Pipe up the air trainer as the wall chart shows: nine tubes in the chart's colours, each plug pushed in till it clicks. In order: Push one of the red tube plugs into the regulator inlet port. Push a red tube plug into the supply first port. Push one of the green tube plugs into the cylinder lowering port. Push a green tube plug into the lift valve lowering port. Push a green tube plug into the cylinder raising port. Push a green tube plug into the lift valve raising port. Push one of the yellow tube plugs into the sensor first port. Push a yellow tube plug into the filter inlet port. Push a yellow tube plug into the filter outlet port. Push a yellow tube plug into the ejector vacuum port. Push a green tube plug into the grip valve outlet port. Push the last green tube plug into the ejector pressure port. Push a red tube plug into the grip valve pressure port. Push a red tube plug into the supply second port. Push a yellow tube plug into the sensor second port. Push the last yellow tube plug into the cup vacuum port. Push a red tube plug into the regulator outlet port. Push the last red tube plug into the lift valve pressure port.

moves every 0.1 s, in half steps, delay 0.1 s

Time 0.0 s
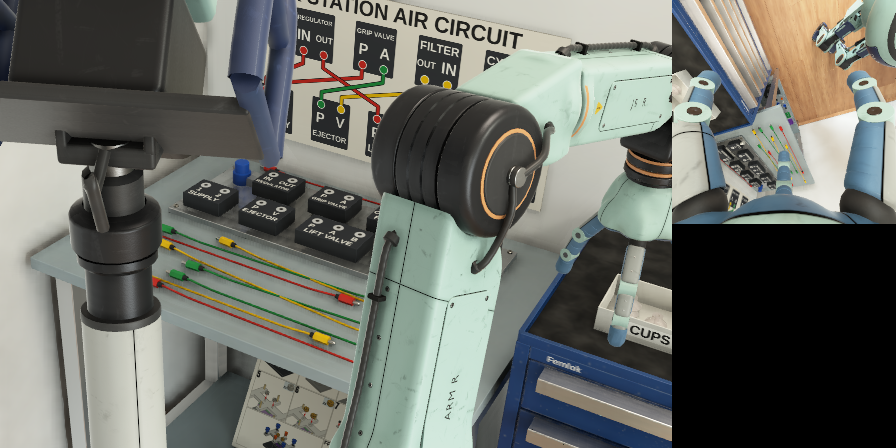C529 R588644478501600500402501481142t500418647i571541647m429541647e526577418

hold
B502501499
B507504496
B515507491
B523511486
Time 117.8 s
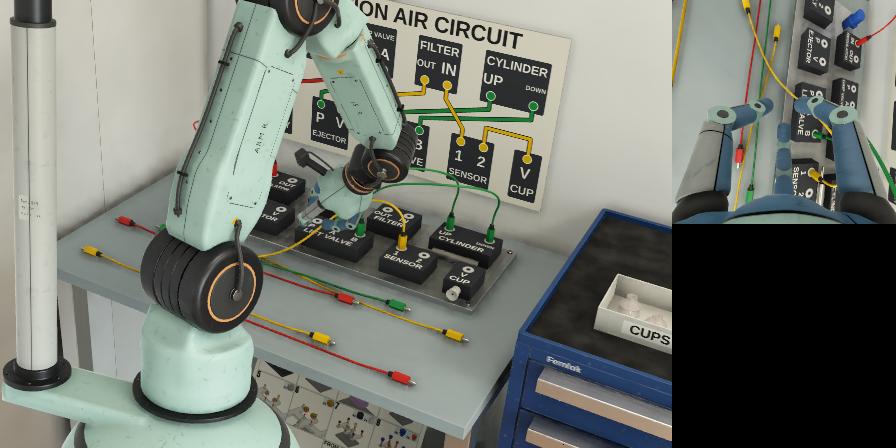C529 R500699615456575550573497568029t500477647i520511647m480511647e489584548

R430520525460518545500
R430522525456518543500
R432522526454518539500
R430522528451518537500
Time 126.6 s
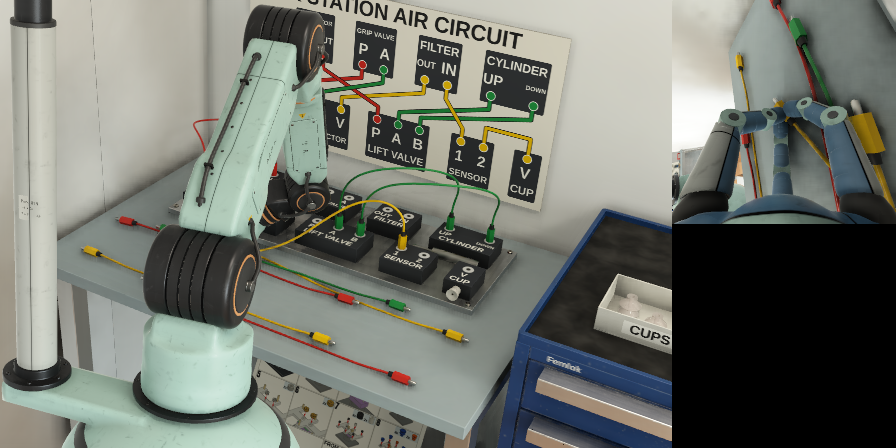C529 R446727629418558504558582499002t500494641i511501643m489501643e487615588

Rm526490482
hold
R500498500
R498486499
R502468501
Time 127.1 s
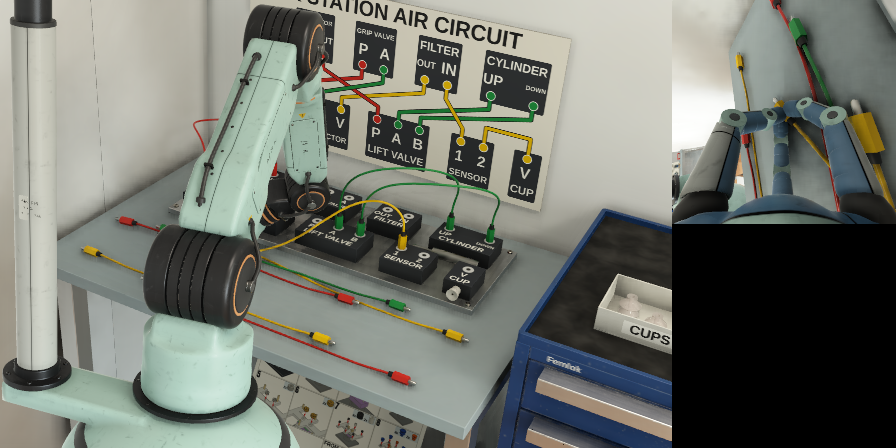C529 R446727629418558504558582499002t500495641i511501643m490501644e487615588

R525446502504494491500
R553430504505488479500
R583428510503484468500
R603436519499484458500
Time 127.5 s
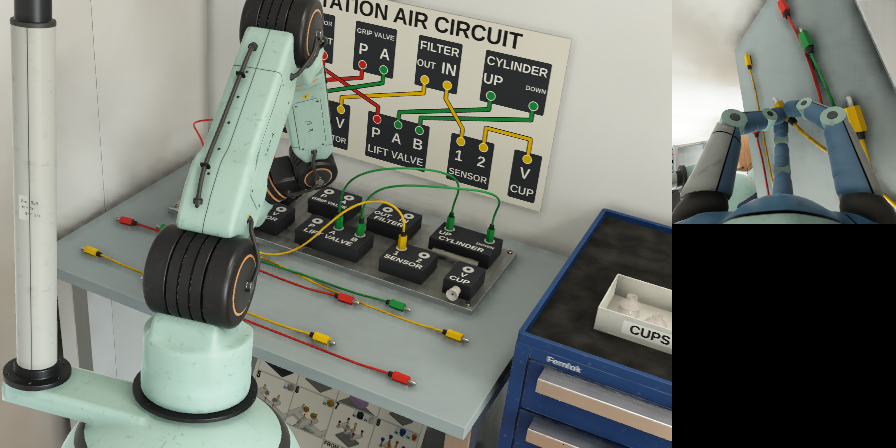C529 R452717630423564502564577503002t500495641i511501643m490502644e486606581

R612440531492486451500
R612444538487492448500
R611450539483498443500
R612454542481504439500
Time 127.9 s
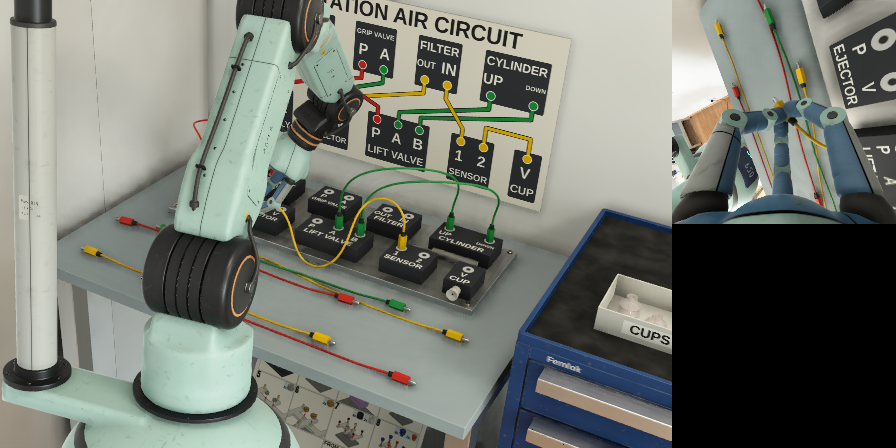C529 R479702636454588491588547507002t500495641i511501644m490502644e485599574

R608460544481512439500
R606468543482518437500
R603478541488520436500
R602484538491520436500
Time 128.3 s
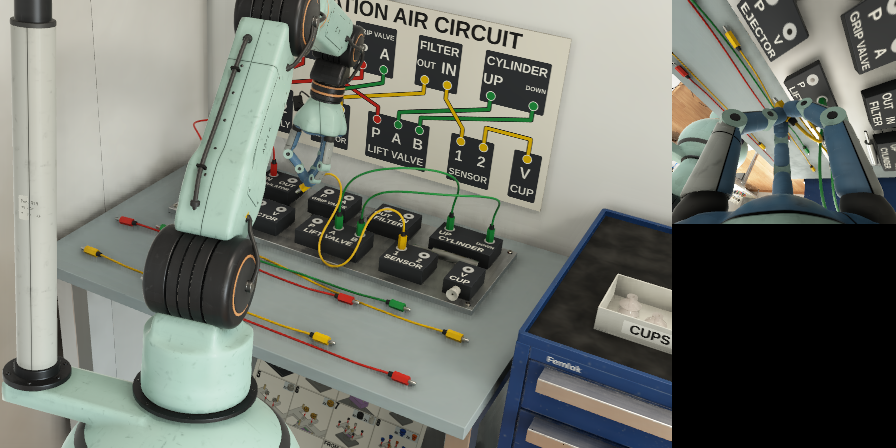C529 R504694645495598481600504493002t500495641i511502644m490502644e484604580

R602494535493520435500
R605506535496520435500
R606520533499518434500
R601534533501516435500
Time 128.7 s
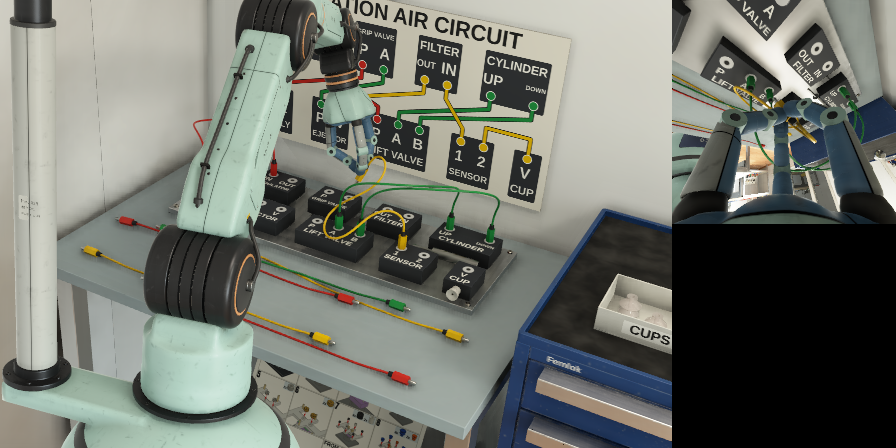C529 R528693653536590475588458478002t500495641i511502644m490502644e484615589

R581550526503510446500
R560560519504504459500
R534554511502502475500
R511540502
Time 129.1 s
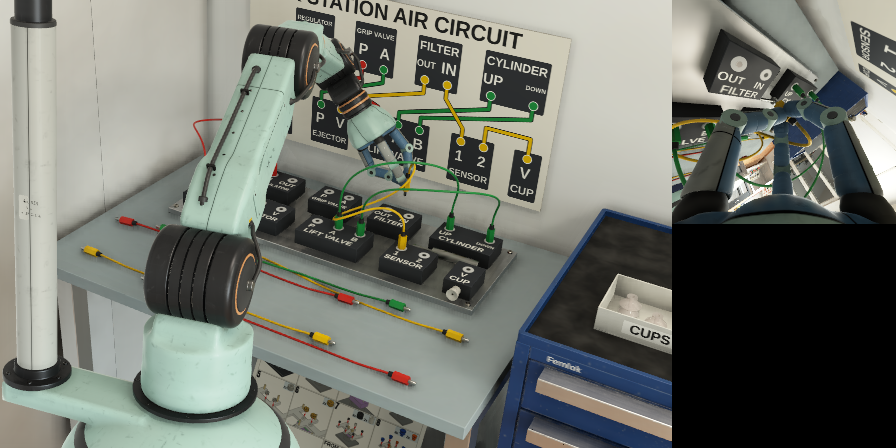C529 R544702658561574473569433472002t500495641i511502644m490502644e486626595

R500526500
R498514499
R498508499
R500504500
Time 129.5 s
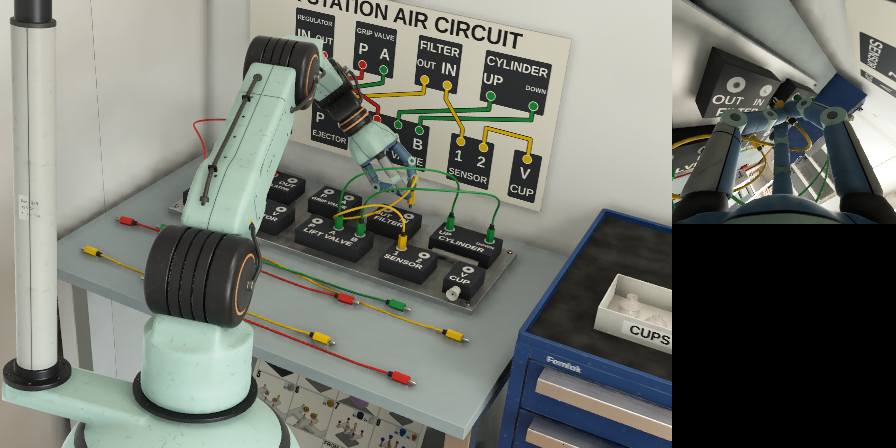C529 R545707658564572473566431471002t500495641i511502644m490502644e486629597

hold
hold
hold
hold
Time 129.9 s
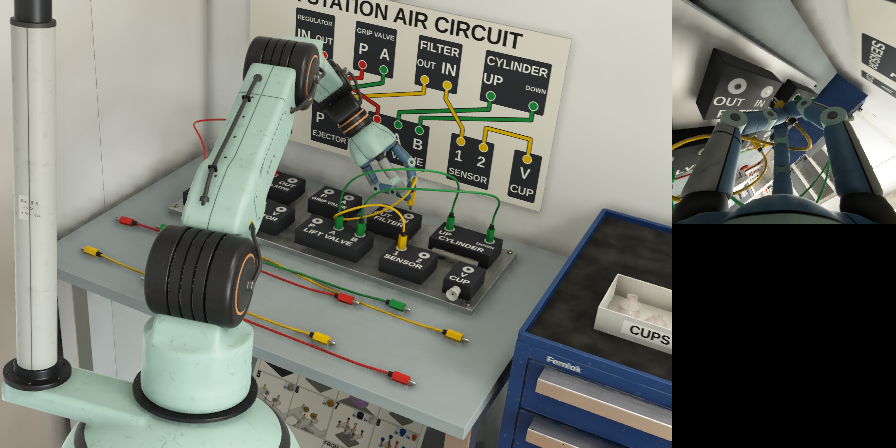C529 R545708658564572473566431471002t500495641i511502644m490502644e486629597

hold
R499506497501502498500
R498514496
R499516497503502499500
R500512500
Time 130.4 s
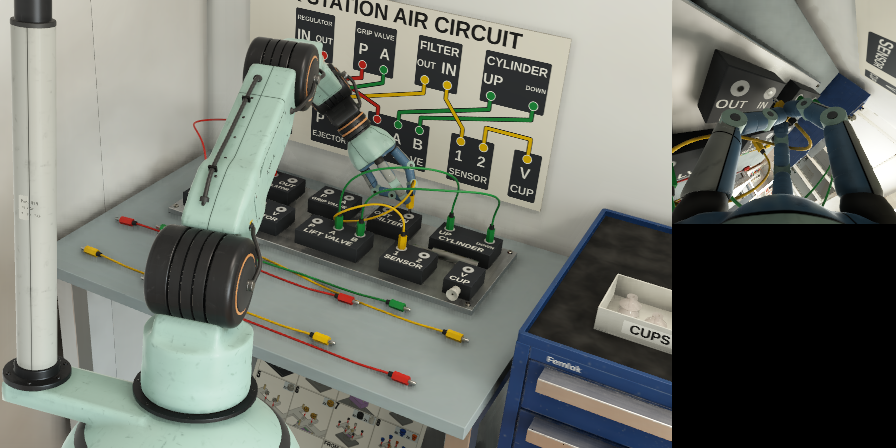C529 R545710657564572473565430470002t500495641i511502644m490502644e486630597

R500510500
R500510500
R500506500
R500504500
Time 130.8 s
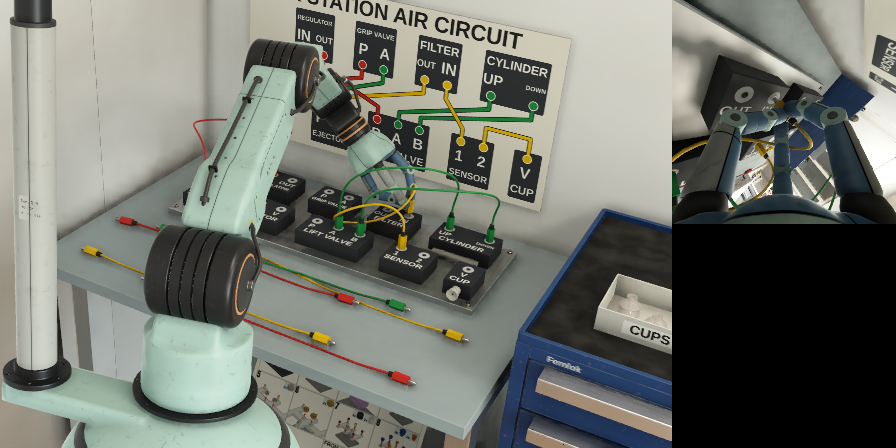C529 R545712658564572474565431469001t500495641i511502644m490502644e486631598

hold
hold
R500506500
R500512500
R500516500
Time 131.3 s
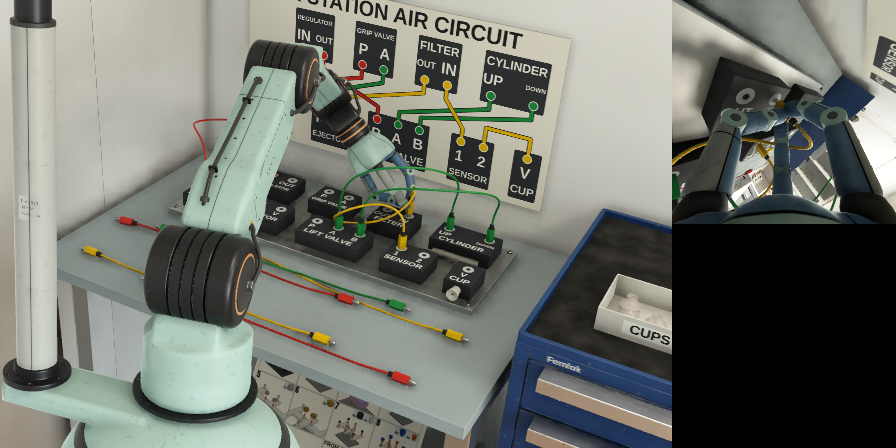C529 R545713658564572474565430469001t500496640i511502644m490502644e486631598

R500518500
R500518500
R500520500
Ri474488481m526488480
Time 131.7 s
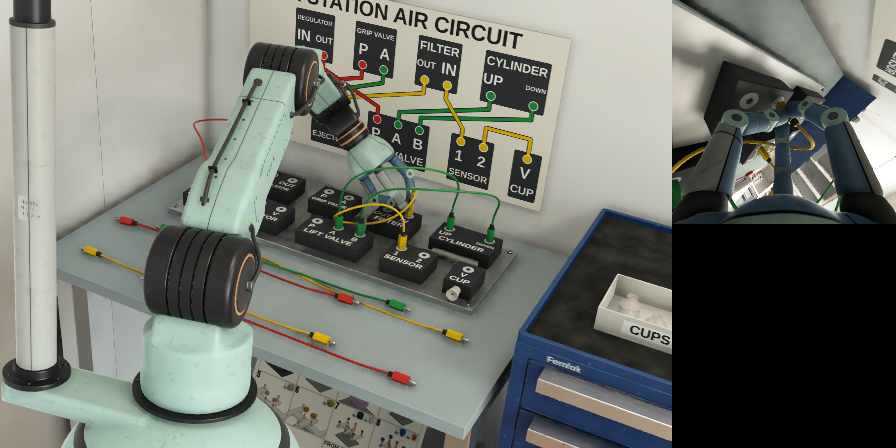C529 R545714658565571474565430469000t500498639i511504644m490503644e486632598

R500514500499500502500
hold
hold
R500502500t500507496i476489483m524489483
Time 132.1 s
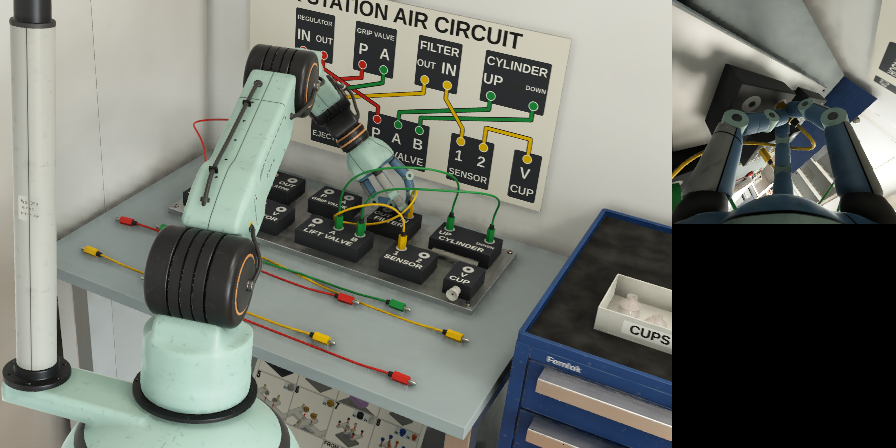C529 R545715658565571474565430469000t500498639i511504644m490503644e486633599

R500494500t500497502i488496493m512496493
R498490499t500485506i503504501m497505501
R498490499t500481506i508508502m491509502
R500492500i509510503m490510503
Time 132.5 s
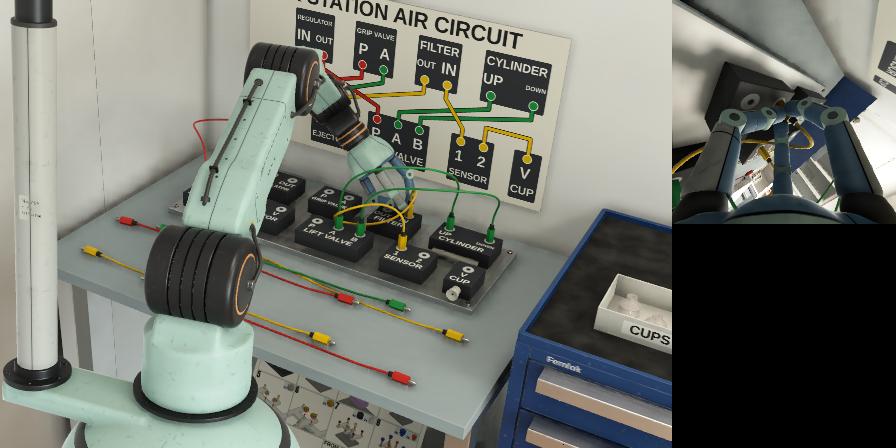C529 R544714658564572473565430469011t500486644i513505645m488505645e486632598

Rt500492502i509509502m490509502
Ri504504501m496503501
Ri501500500m499500500
R497498501i499499500m501499500
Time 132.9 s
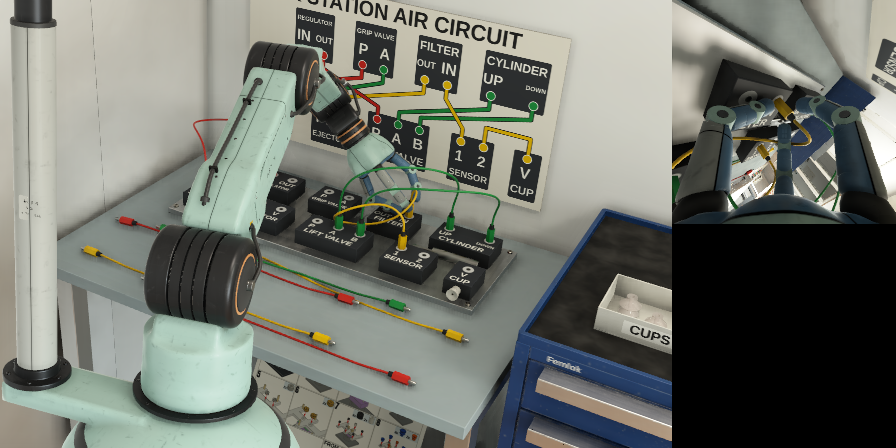C529 R544713658564572473565430469030t500479646i521512647m480512647e486632598

R489488505
R476474510
R456450518
R434432523499500502500
